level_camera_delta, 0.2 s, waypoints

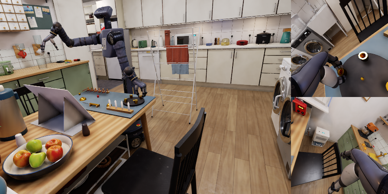R -873 83 1592, 0 100 0, -85 0 -53, 96, tips 15 -12 123, 21 106 124, 4 106 125, -13 107 122, -28 104 102. L -68 470 1268, 0 100 1, -89 0 46, 19, tips 16 -26 124, 24 -61 126, 6 -59 125, -10 -40 64, -21 -39 59. Base. Camera 1270, -3 35 93, 100 7 0

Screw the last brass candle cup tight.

R500500500 L500499501500610501485t499485497i498510497m500509497r500500496l501499496 B500500500
